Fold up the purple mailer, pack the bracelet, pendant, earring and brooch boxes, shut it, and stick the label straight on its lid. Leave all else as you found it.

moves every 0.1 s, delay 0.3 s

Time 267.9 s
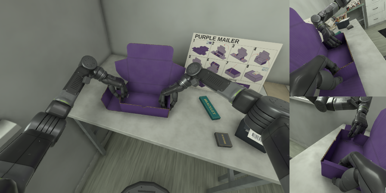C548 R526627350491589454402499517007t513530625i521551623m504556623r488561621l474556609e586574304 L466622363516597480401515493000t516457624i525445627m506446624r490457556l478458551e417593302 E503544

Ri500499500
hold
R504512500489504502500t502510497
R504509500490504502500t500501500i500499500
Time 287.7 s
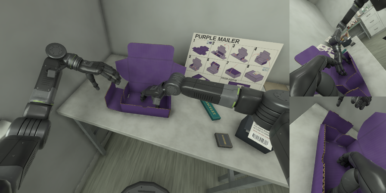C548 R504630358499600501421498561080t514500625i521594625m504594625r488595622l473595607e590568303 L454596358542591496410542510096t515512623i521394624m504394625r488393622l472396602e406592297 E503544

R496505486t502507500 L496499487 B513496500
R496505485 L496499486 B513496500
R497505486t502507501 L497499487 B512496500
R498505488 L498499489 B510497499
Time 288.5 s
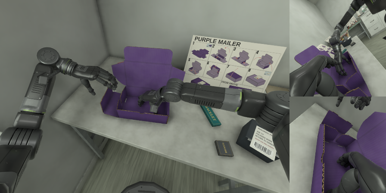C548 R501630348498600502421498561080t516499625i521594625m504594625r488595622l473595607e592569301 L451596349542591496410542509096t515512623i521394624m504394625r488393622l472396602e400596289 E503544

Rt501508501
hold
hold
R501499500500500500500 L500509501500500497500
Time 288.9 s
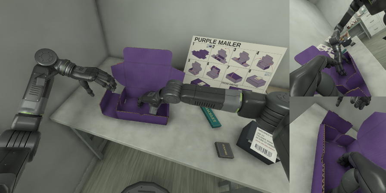C548 R501630348498600502421498561080t515499625i521594625m504594625r488595622l473595607e592569301 L451596348542591496410542509096t515512623i521394624m504394625r488393622l472396602e400596289 E503544

L498519501499500494500
Rt501505500 L497531500498500490500
Rt500499500 L498538499499500488500
Rt500498500 L501537498499500490500
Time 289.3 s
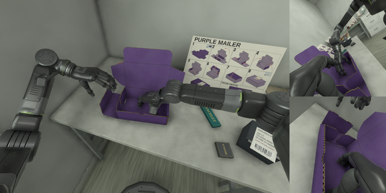C548 R501630348499600501421499561076t516503625i521594625m504594625r488595622l473595607e592568301 L451599349544589496411545509096t515512623i521394624m504394625r488393622l472396602e400598287 E503544

R500500499t500497500 L505531499500500493500
Rt500497499 L508525498500500496500
Rt500497499 L511522497500500498500
Rt500497499 L514515497
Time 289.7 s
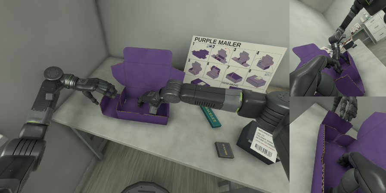C548 R501630348499600501421498561076t516503625i521594625m504594625r488595622l473595607e592569301 L451613348557582494419557508096t515512623i521394624m504394625r488393622l472396602e404605283 E503544

Rt500497500 L515509497
Rt500497500 L515500497500500501500
L514493497500500502500
L513488497501500504500
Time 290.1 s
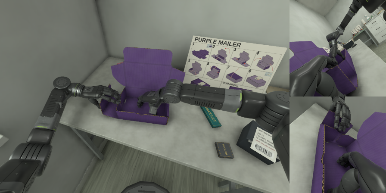C548 R501630347499600501421498561079t515500624i521594625m504594625r488595622l473595607e592569301 L456622348560580494420560508096t515512623i521394624m504394625r488393622l472396602e407608281 E503544

R501499499 L512486498501500506500
Rt500501500 L511486498501500506500
L512486498500500504500
Rt500502500 L512487497500500500500t499498501
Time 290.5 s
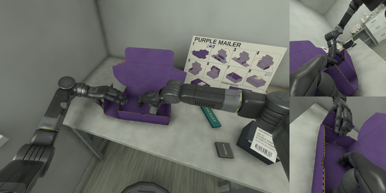C548 R501630347499600501421498561082t515497624i521594625m504594625r488595622l473595607e592569301 L461619347556582494418557509096t515513623i521394624m504394625r488393622l472396602e407608282 E503544

Rm501500500 L512487497500500496500t499497501
L510487498499500491500
Rt500502500m501501500 L509487498499500487500t500496501
L507488498498500484500t500496501
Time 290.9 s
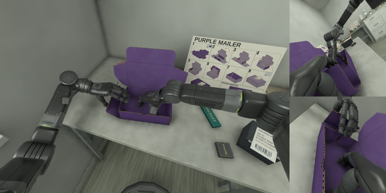C548 R501630348498600502421498561081t515498624i521594625m503594625r488595622l473595607e592569301 L465614346553584494416554509096t515515622i521394624m504394625r488393622l472396602e408608283 E503544

L506491498498500484500
Rm500501501 L508494498499500488500t500496501
Rt501502501 L510497497
L508498498
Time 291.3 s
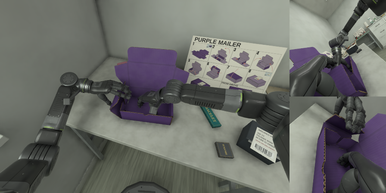C548 R501630347499600502421498561080t514499624i521594625m504594625r488595622l473595607e592569301 L469609346568573493428569507096t515513623i521394624m504394625r488393622l472396602e412611282 E503544

Lt499496501
hold
Rm499500500 Lt499496501
Lt500495501
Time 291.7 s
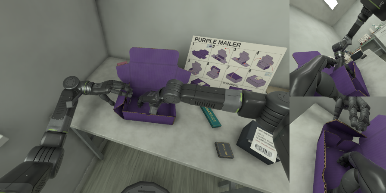C548 R501630348499600502421498561080t514499625i521594625m504595626r488595622l473595607e592569301 L472608345574567492433574507096t515512623i521394624m504394625r488393622l472396602e414612281 E503544

hold
Rt502501500m500500499 Lt500494502i500505501m500506500r500505500l500503502
Lt500496501i500510501m500511500r500511500l500508504
Lt500496501i500512501m500513500r500511500l500508504
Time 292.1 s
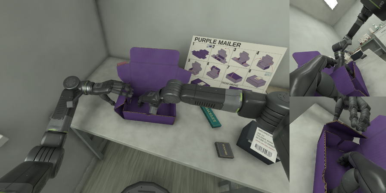C548 R501630347499600502421498561080t514499625i521594625m504595626r488595622l473595607e592569301 L472608345574567492433574507096t515510623i521394624m504394625r488393622l472396602e414612281 E503544

Lt500497501i500512500m500513500r500511500l500507503
Li500512500m500512500r500511500l501506503
Rt502502500 Li500505500m500506500r500507500l501508503
Lt500488502i500499500m500498500l500505502
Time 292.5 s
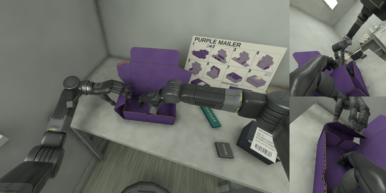C548 R501630347499600501421498561080t515499624i521594625m504595625r488595622l473595607e592569301 L472608345574567492433574507086t515509624i521408626m504408625r488406622l472404606e414612281 E503544

Lt500475503i500504501m500499500
Lt501463501i500512500m500504500
Rm500500501 Lt501463499i499517499m500510499
L501499499t501464498i499519498m500512498r500505500l500501500
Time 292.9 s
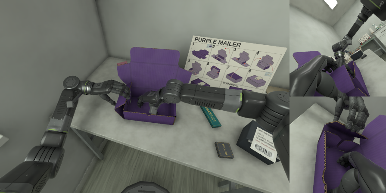C548 R501630348499600501421498561080t515499624i521594625m504595625r488595622l473595607e592569301 L472608345573567492433574507077t515504625i521412626m504411625r488413622l472411609e414612281 E503544

L500500499r500506500l500502500
L500500499500500499500
Rt500501501 L500500499t501464498i500517499r500505499
L500500499m500509499r500503499
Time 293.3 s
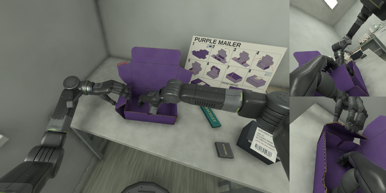C548 R501629348498600502421498561079t516500624i521594625m504593625r488595622l473595607e592569301 L472608345573568492433574507073t516502625i521414626m504413625r488415622l472413609e414612281 E503544

Rm501502501 L500500500
Rt500502500m501502500 L500500500
Rm501502500 L500500499
Ri500499500m501500500 L500500499
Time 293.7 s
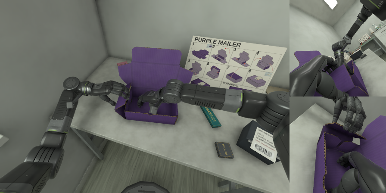C548 R501629348498600502421498561079t516499625i521594625m504594626r488595622l473595607e592569301 L471609345574567492433574507073t516501625i521414626m504413625r488415621l472413609e414612281 E503544

Rt500506501i500496501m500498500 L499500499
Ri500497500 L499500499t499465498r500503500
Rt500504501i500499500
Rm500499500 L500500499
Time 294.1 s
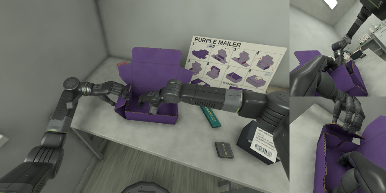C548 R501629348498600502421498561079t515500625i521593626m504594625r488595622l473595607e592569301 L471610346574567492433574507072t516501625i521414626m504413625r488415621l472413609e414612281 E503544

Rt500502500 L500500499
L499500499
Rt500503500 L499500499
L500500499
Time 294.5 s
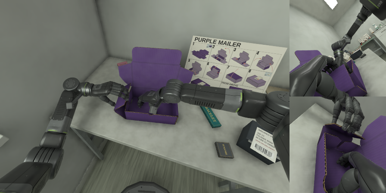C548 R501629348499600501421498561077t515500625i521591626m504593625r488595622l473595607e592568301 L470610346574567492433574507072t515500625i521414626m504413625r488415621l472413609e414613280 E503544

Rt500502500i500501500 L500500499
Rt500501500 L500501499
Ri500501500m500501500 L500501500
Rt501500500i500501500 L500500500
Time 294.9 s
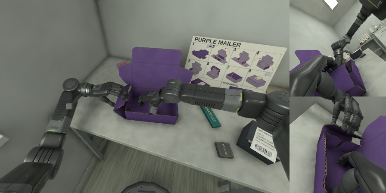C548 R501630348499600501421498561077t515500625i521592626m504593625r488595622l473595607e592568301 L470611346574567492433574507071t515500625i521414626m504413625r488415621l472413609e414613280 E503544

L500500499
Rt501500500 L499500499
Ri500501500 L499500499
L499500499
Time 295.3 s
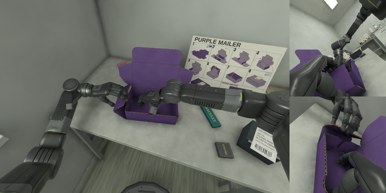C548 R501630347499600501421498561078t514500624i521593626m504594625r488595622l473595607e592569301 L469612346574567492433574507071t515499625i521414626m504413625r488415621l472413609e414613280 E503544

L500500499
L500500499t499468498i499518499m501510499r500504500
L499501499
Rt501501500 L500501499500501503500
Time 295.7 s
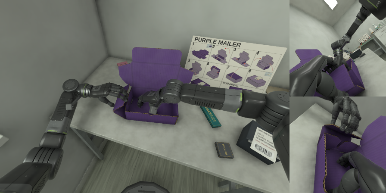C548 R501630347499600502421498561079t514499624i521594626m504594625r488595622l473595607e592569301 L469612346574567492433574507070t515499625i521414626m504413625r488415621l472413609e413613280 E503544

Ri500499500 L502501500500501510500
L505501500499501516500
L505501500499501518500
L504502500499501519500
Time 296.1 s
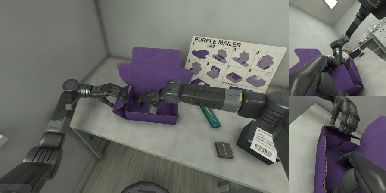C548 R501630347499600501421498561079t514500624i521593626m504594625r488595622l473595607e592569301 L468614346570571491429570507070t515498625i520414626m504413625r487415621l472413609e413612281 E503544

Ri500501499 L504502500499501519500r501506500
Ri500501500 L505502500499501519500
L505502500499501519500
Rt500499500i500501500 L505502499499501519500
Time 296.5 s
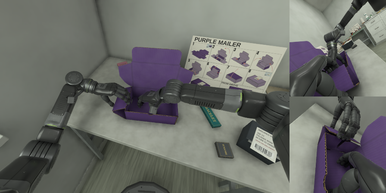C548 R501630348499600501421498561078t515500624i521593626m504594625r488595622l473595607e592569301 L470616346548587489413549508069t514497625i521413626m504412625r488414621l472413609e411607285 E503544

Rt500498500 L505504499499501519500
L506503499499501519500t501471498i500519498m500507499l500503501
L506503500499501518500t502472498m500501500r499498500l500506501
L505503500499501515500
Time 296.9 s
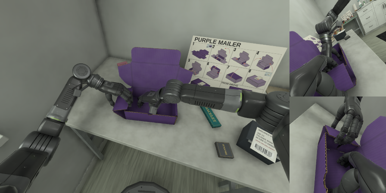C548 R501630347499600501421498561079t515500624i521594625m504594625r488595622l473595607e592569301 L471618346523596487403524509063t514494625i521414626m504419624r488417622l472411609e411602290 E503544

L503502500500501509500i499515499
Lt502472498l499504501
Li499513500r500502500l499503501
hold
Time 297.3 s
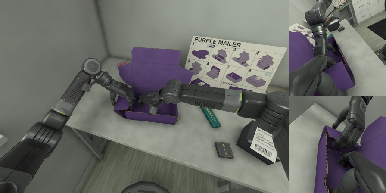C548 R501630347499600501421498561081t515499624i521594625m504594625r488595622l473595607e592569301 L471619346504599486401505510060t514494625i521418625m504420624r487416622l473412608e413599295 E503544

Lt501478499i500511500r500501500l499503501
R504495499t501501500 L501499499t500492500i500505500r500499500l500502501
R508492500 Lt500501500i500501500r500498500l500501500
R516492501501499501500 L501499498500498497500t500501500i500500499m500498500r500497500l500499500
R522496501 L501498498501496493500t500501500i500499500m500497500r500497500l501500500
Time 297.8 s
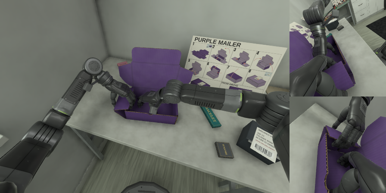C548 R501630347499600501421498561081t515499624i521594625m504594625r488595622l473595607e592568301 L472619346503599486401505511061t515494625i521417625m504420624r487417622l472411608e413598295 E503544

R521500501500499501500 L501497499501497491500i500498500m500497500r500497500l500498500
R515503500 L501496500502498490500t500504500i500494500m500494500r500494500l500498500
R507505500 L501497499502499490500t500512499i500488501m500483501r500488500l500491497
R503506499 L501497499502499490500t501515497i500482500m500480501r500484500l500488494
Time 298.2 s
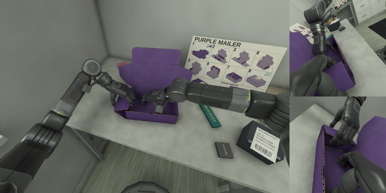C548 R508628348498600502421497561080t515500624i521594625m504594625r488595622l473595607e598567297 L472619346510599487401511507066t515498625i521415625m504418624r487414622l473409608e412601292 E503544

R501506499 L501497499502499490500t501511497i500486499m500483500r500489500l500492496
R501506499 L500496499502499490500t500503499r500493500l499494497
R501507499t499500500 L500496499502500490500r500496500
L500496500502500491500
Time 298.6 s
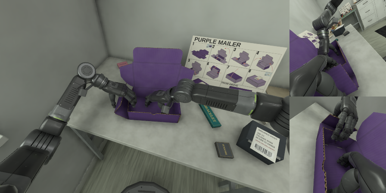C548 R511630348497600502420496560080t515499624i521594625m504594625r488595622l473595607e599568296 L473618346525596490403525506096t515512623i521398625m504399626r487399622l473400604e411604289 E503544

L501497500501499491500t500498501
R502506498 L501496499501499490500
Rt499502501 L501496498502500490500t500496501
L501496499502500490500t500495502
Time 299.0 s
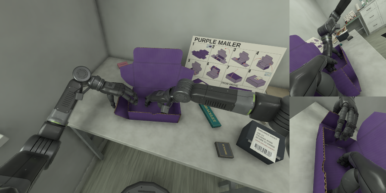C548 R511630349498600501420497560081t515498624i521594625m504594625r488595622l473595607e599568297 L474617347538592493408538507096t515515622i521395624m504394625r487393622l472396602e411607286 E503544

Rt500503501 L502498499501500493500t500493502
Rt500503500 Lt500492503
hold
Lt499491503
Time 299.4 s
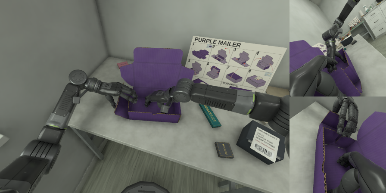C548 R511630349498600501420498560081t515498625i521594625m504594625r488595622l473595607e599568297 L473615347550586495414550507096t515516621i521395624m504394625r487393622l472396602e412609284 E503544

Rt500504500 Lt499492502
hold
Rt500504501 Lt500497501
hold
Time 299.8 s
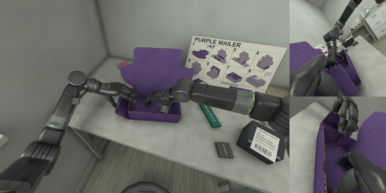C548 R511630349498600501420498560081t515498624i521594625m504594625r488595622l473595607e599568297 L474615347551586496414551507096t515511623i521395624m504394625r487393622l472396602e412609284 E503544

Lt500499501
L499501499t500499500
L496505499500498497500t500499500
R502504498 L494510498500496495500t501500500
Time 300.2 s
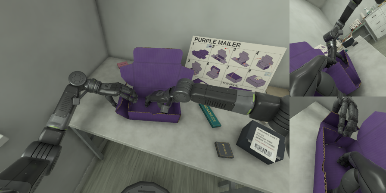C548 R511630349498600501420498560081t515499624i521594625m504594625r488595622l473595607e599568297 L474615347551586495415552507096t515509624i521395624m504394625r487393622l472396602e412609284 E503544

R502501498 L498513498500497494500
R503497499 L502512499500499494500
R506494500501498502500t500503500 L503507499t501500500
R508494501501497502500t500501500
